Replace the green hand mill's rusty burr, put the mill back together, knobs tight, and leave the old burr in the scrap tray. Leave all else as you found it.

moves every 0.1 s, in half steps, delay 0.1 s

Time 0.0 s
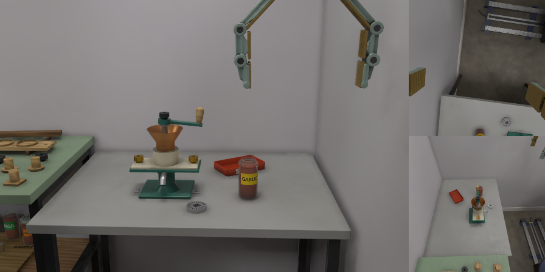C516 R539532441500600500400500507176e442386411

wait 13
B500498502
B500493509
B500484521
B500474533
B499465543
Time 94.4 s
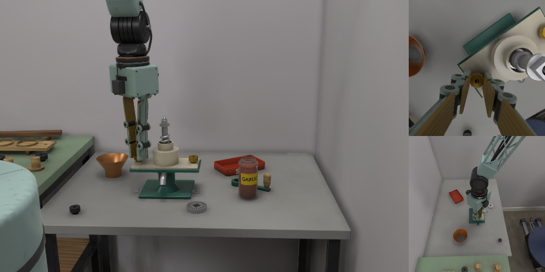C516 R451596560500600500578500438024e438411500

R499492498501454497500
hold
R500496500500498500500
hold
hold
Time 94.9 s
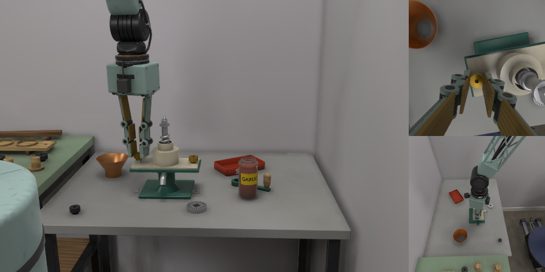C516 R451595560500600500592500461024e437410499

R500486500
R499472498500502500500
R494456494500510500500
R486454493498520501500
R478470488498530501500
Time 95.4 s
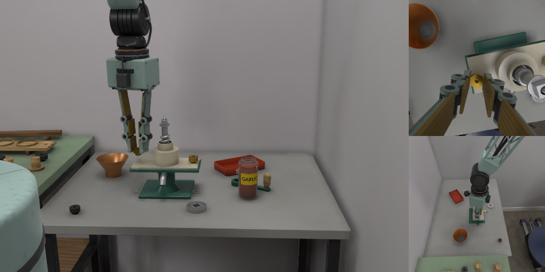C516 R449587559500600501589500454024e436404495

R473496487498534501500
R473514487498534501500
R474518486498536501500
R477520486500536500500
R478522488500536500500
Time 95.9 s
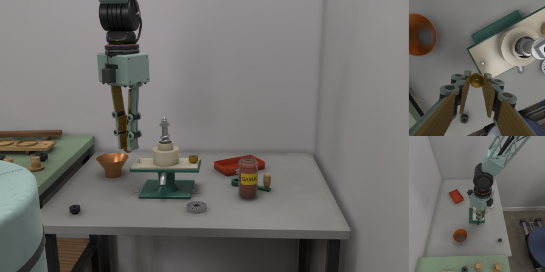C516 R443589555500600500572500430024e432403496

R479524490500536500500
R479526490500534500500
R479524490500534500500
R479524490500536500500
R481526489501536502500
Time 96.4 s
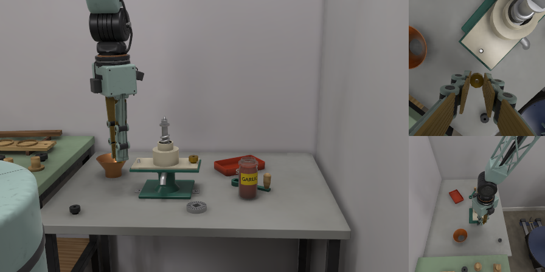C516 R438595553501600500545500410024e428407499

R481526489501534502500
R481526489498534501500
R482526490498536501500
R482528490500536500500
R482528490500536500500
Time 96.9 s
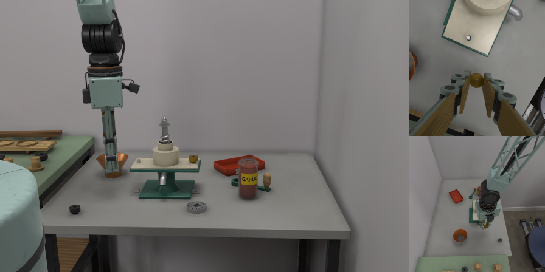C516 R433603550500600499512499401024e426411502

R483526492500536500500
R486528493500534500500
R487530491501534502500
R487534491501534502500
R488540493500530500500
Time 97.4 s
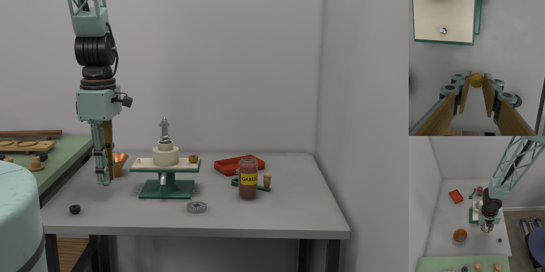C516 R428612547500600500476500403024e424417506

R491544496500522500500
R493538497500512500500
R497522499
R500508500
hold
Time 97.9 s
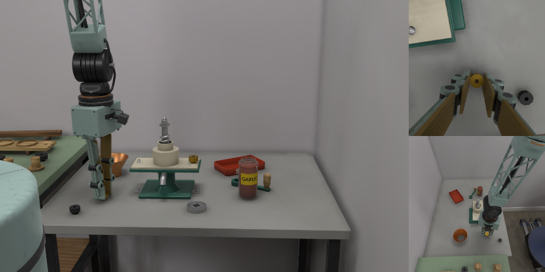C516 R427619547500600500465500406024e423423510

hold
R501504497500500500517
hold
R500504500
hold
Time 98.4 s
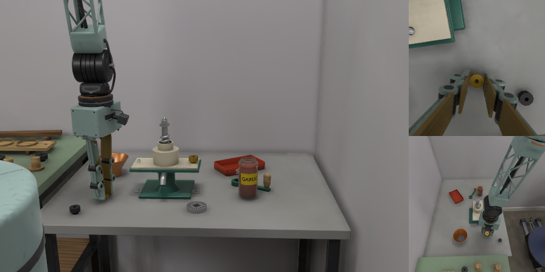C516 R427620546500600500465500406040e423423510

R500500500
hold
R500492500
R500480500
R500456500500502500500
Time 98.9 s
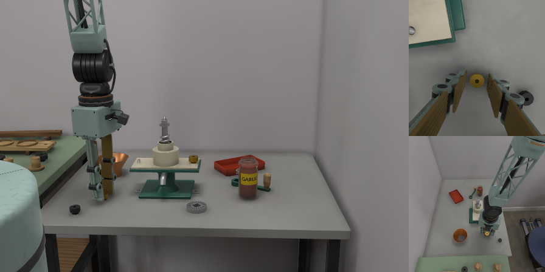C516 R427618546500600500465500406042e423421509

R503428501500508500500
R508412502500518500500
R514416503500528500500
R520426506498534501500
R525428505497536499500
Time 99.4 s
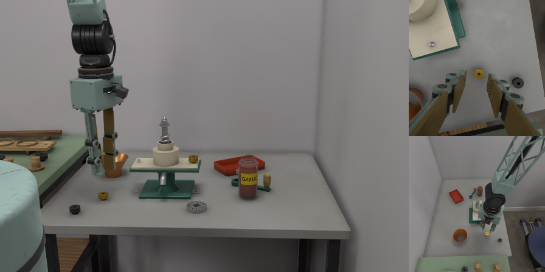C516 R430597547500600501448501414042e424405498

R529432508497538499500
R533436510498538501500
R540440510498538501500
R543442511499536498500
R545444511499536498500
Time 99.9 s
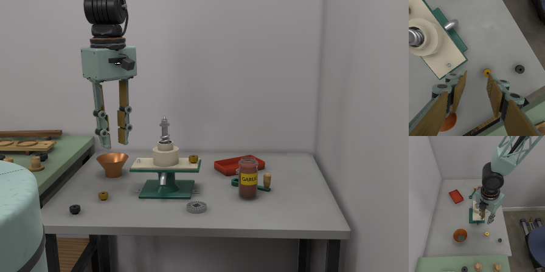C516 R439580550500600500422500438042e429395489

R549444514500536500500
R552448514500538500500
R554452513499538498500
R555454515499536498500
R556456517499536498500
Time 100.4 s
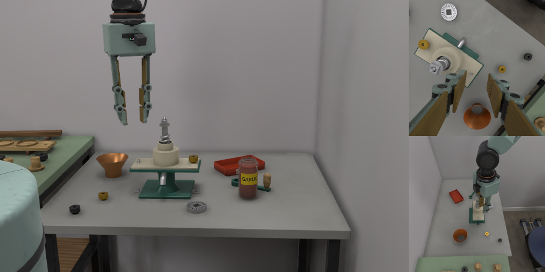C516 R453566553500600500405500468042e436389482

R560458516500536500500
R563464517500536500500
R560482516499530498500
R549508514501520497500
R534534509501510497500
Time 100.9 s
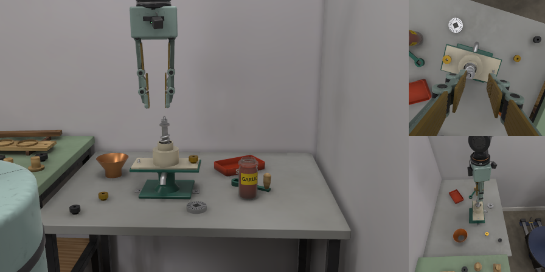C516 R469560558500600500400500498042e444389480

R517552504
R503554501
R499540498502500499500
R500522500
hold
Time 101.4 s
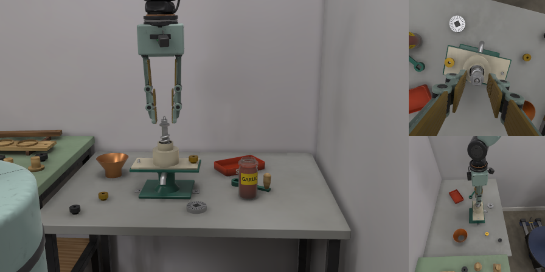C516 R470571558500600500400500499042e447396486

hold
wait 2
R500500500500500500460
R500500500500500500460
R500500500500500500460
R500500500500500500461
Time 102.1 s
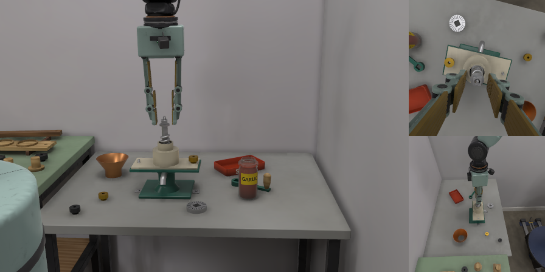C516 R470571558500600500400500499033e447396486

hold
hold
hold
hold
R500492500
R500480500
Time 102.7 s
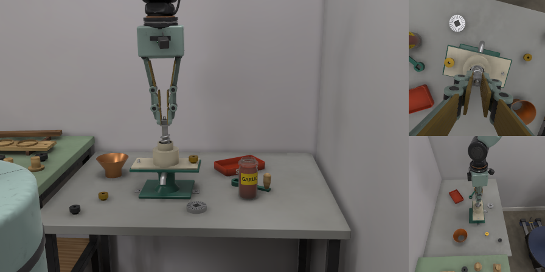C516 R470570558500600500400500499015e447396485

R500454500
R500428500
R500406500
R500394500
R498400501
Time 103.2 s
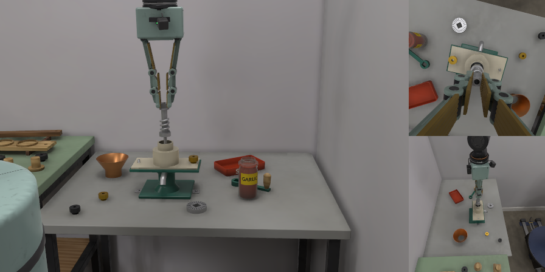C516 R470553558500600501400500499015e444385476

R498416504498502501500
R494450516497510499500
R488488529497518499500
R486520537500524500500
R487534535500530500500
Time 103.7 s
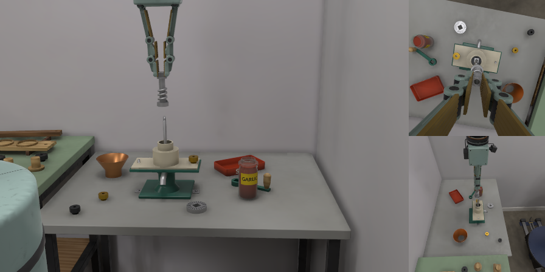C516 R468539563500600499400500508015e441383475

R487538532503534501500
R488540529503536501500
R488542526503538501500
R490542525502538499500
R490542525502536499500
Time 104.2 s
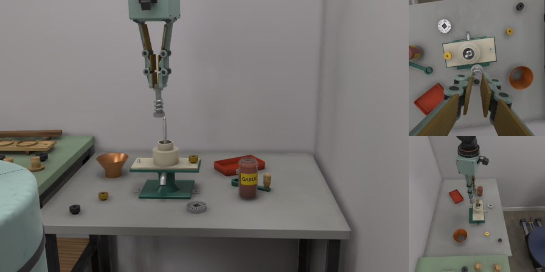C516 R465551571500600499410501544015e440392484

R490540525503536501500
R489540524503536501500
R489542524502536499500
R489542524502536499500
R492542524502536499500
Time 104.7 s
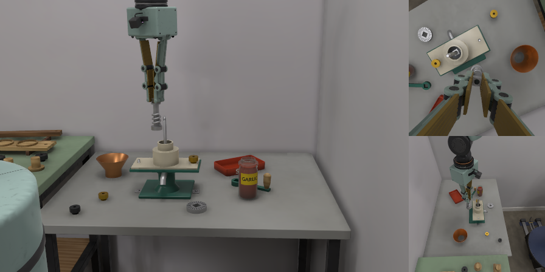C516 R462561577500600499428501569015e440401492

R492542521503536501500
R492544521503536501500
R492544521503536501500
R491544520502536499500
R490544518502536499500
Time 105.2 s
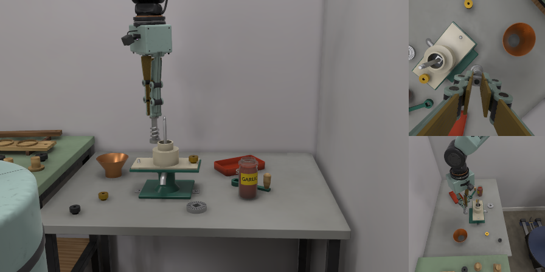C516 R460573583500600499455501589015e440410499

R492544517502536499500
R495546518503536501500
R495546515501538502500
R496548512503536501500
R495552510502536499500
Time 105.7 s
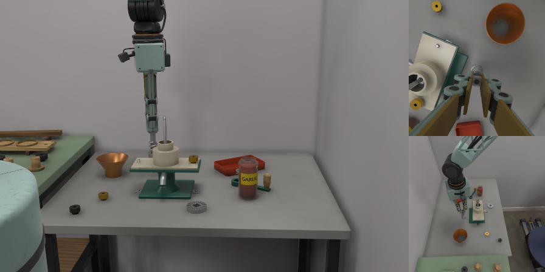C516 R458586588500600499489501599015e440420506

R495556510502532499500
R496560509502522499500
R499552503503512501500
R500534500
R500514500
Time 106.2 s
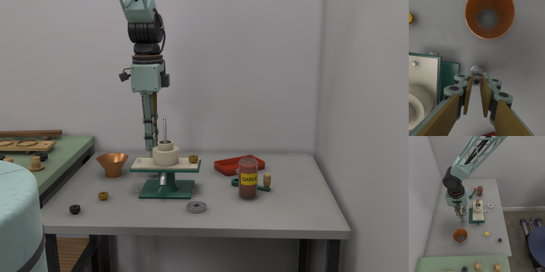C516 R457600589500600500510500599015e440430511

R500504500500500500500
hold
hold
hold
R499504498500500500515
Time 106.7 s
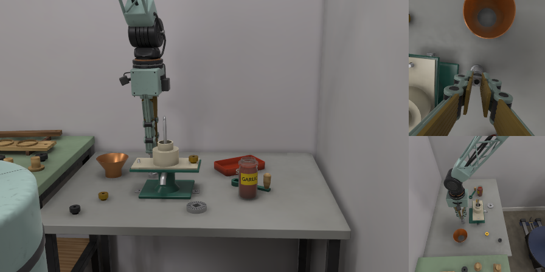C516 R457601590500600500510500599015e440430511

hold
hold
hold
hold
hold
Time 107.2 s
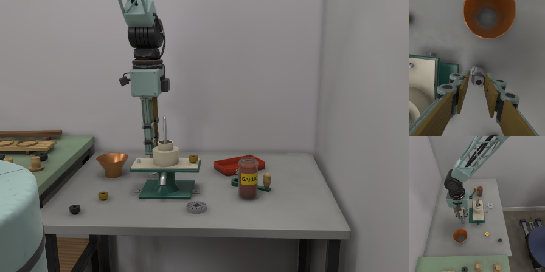C516 R457601589500600500510500599031e440430511

R500492500
R500480500
R502456499500502500509
R503430498500508500500
R506418494500516500500
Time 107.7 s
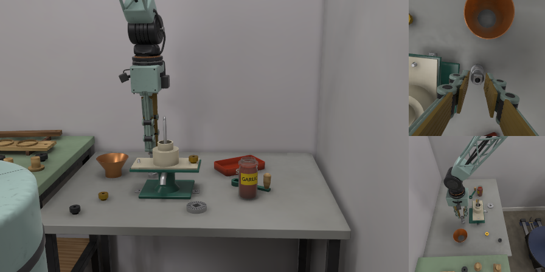C516 R457593589500600500513499599038e439424508

R509424492498526501500
R513438487498534501500
R516446485498536501500
R519450481498536501500
R521456477498536501500
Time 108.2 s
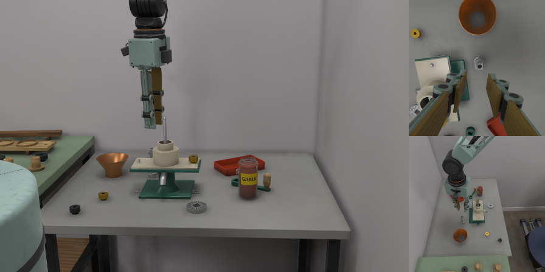C516 R461577586500600501538499592040e441412500

R526460474497536499500
R528462470497536499500
R532468468498536501500
R534470464500536500500
R537478465497536499500
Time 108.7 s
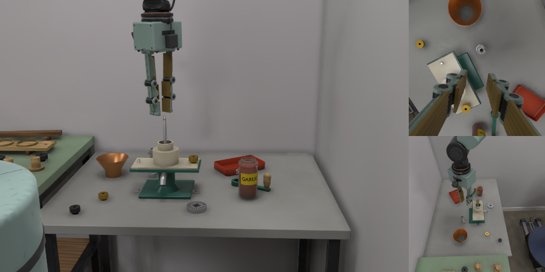C516 R468567578500600501567499574040e445403492

R536480463497536499500
R537486462498536501500
R538490459498536501500
R542496461499536498500
R537506462497536499500
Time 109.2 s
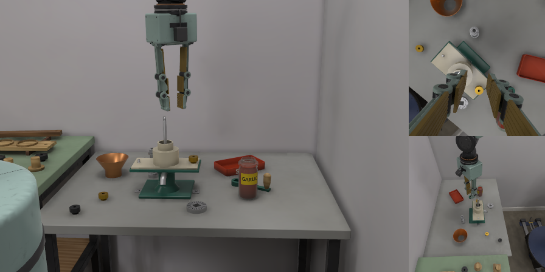C516 R478562568500600501588500547040e451397485

R536516463497536499500
R533528467499536498500
R527538471499534498500
R521544477500536500500
R515550483500536500500
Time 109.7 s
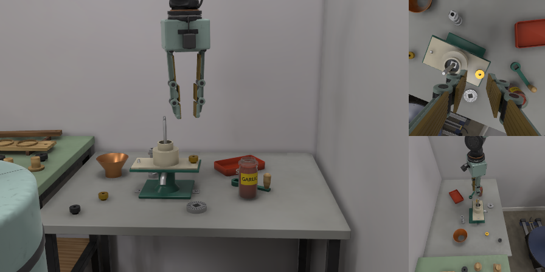C516 R487569560500600500599500515040e457399485

R511552488499536498500
R508560495499534498500
R507572496500534500500
R503574498500526500500
R501568497502514499500
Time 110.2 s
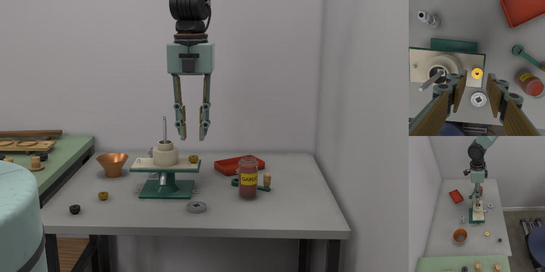C516 R490588557499600499598500481040e462410491

R500554500
R500536500502502499500
R500518500
R500506500
R500500500
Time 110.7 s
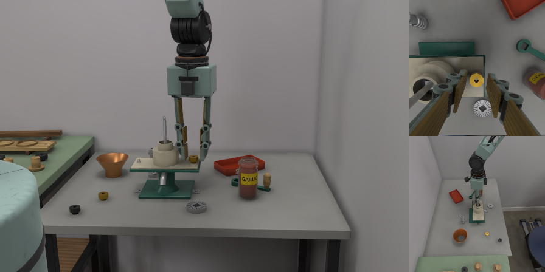C516 R490597557500600500598500478040e463415495

hold
hold
R500500500500500500460
hold
hold
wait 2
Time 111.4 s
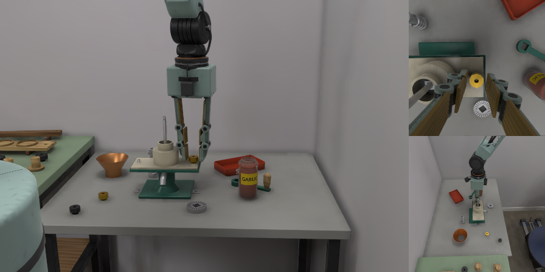C516 R490597557500600500598500478027e463415495

hold
hold
hold
R500500500500480500500
R500500500500448500500
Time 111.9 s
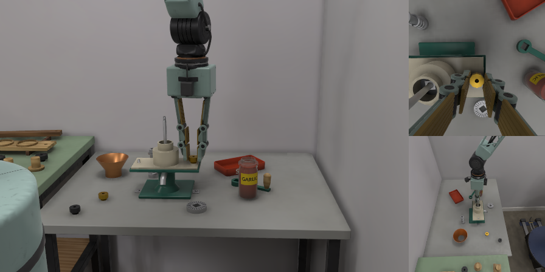C516 R490597557500600500599500489026e463415495

R500500500500424500500
R502500499499418498500
R502500499499418498500
R502500499500418500500
R500500500500416500500
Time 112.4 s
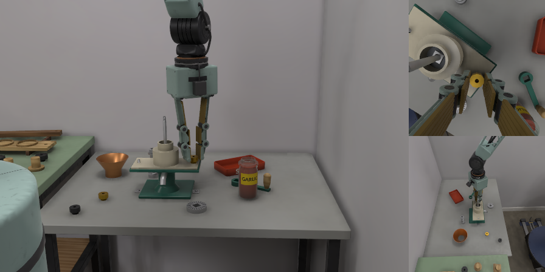C516 R490597557500600500584500555026e463415495

R500500500499416498500
R500500500499416498500
R502500499500418500500
R502500499501418502500
R502500499500418500500
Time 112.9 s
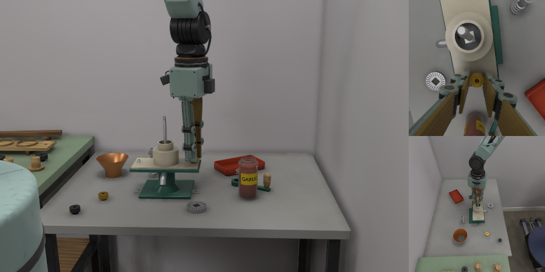C516 R490597557499600500513500599026e463415495

R502500499499416498500
R500500500501416497500
R500500500500418500500
R500500500500418500500
R502500499500416500500
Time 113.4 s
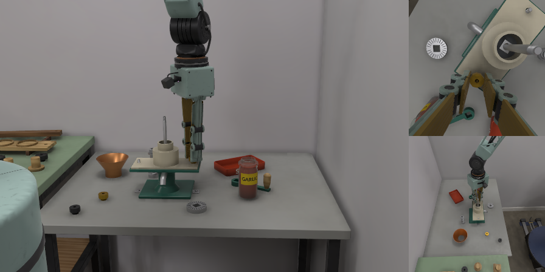C516 R490597557500600500446500584026e463415495

R502500499499416498500
R502500499499418498500
R500500500500418500500
R500500500500416500500
R502500499499418498500
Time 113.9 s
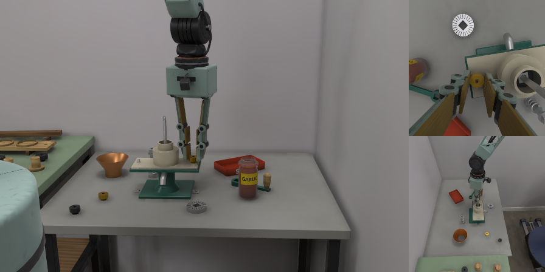C516 R490597557500600500402500521026e463415495

R502500499500418500500
R502500499500418500500
R500500500499416498500
R500500500499416498500
R500500500500416500500
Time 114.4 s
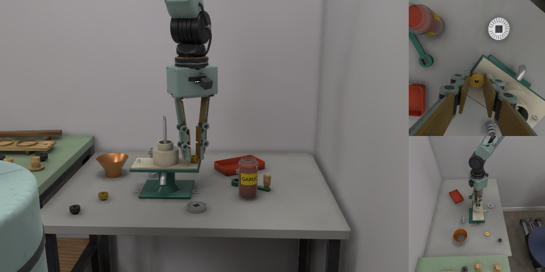C516 R490597557500600499416500446026e463415495

R502500499500418500500
R502500499500418500500
R502500499500418500500
R502500499500416500500
R500500500502416499500
